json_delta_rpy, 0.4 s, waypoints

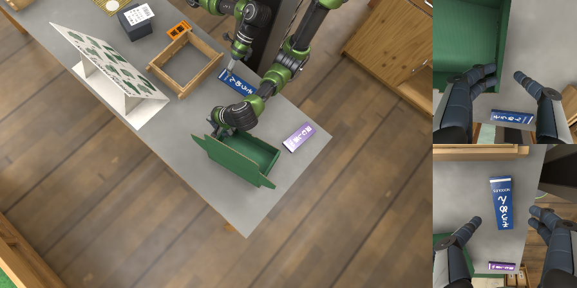R 225 43 130, 0 0 -100, -100 5 0, 81, tips 0 -50 145, 12 49 147, -12 48 147. L 480 129 88, 0 0 -100, 4 -100 0, 27, tips 0 24 145, 12 -23 146, -12 -18 143. Base. Camera 837 281 1167, -26 -12 -96, -54 84 5

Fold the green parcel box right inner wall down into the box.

{"right": {"position": {"x": 3.4, "y": 1.3, "z": -0.8}, "rotation": {"roll": -0.1, "pitch": 0.2, "yaw": 0.0}, "grip": 0.65, "thumb": {"thumb_x": 0.0, "thumb_y": -0.3, "thumb_z": 0.0}, "index": {"index_x": 0.0, "index_y": 0.7, "index_z": 0.7}, "middle": {"middle_x": 0.0, "middle_y": 0.4, "middle_z": 0.0}}, "left": {"position": {"x": 1.5, "y": 2.9, "z": -15.3}, "rotation": {"roll": -0.3, "pitch": 0.0, "yaw": 0.1}, "grip": 0.31, "thumb": {"thumb_x": 0.0, "thumb_y": 0.5, "thumb_z": 0.0}, "index": {"index_x": 0.0, "index_y": -0.1, "index_z": 0.1}, "middle": {"middle_x": 0.0, "middle_y": -18.6, "middle_z": 6.6}}, "base": {"forward": -0.1, "left": 0.0, "turn_left": 0.0}}
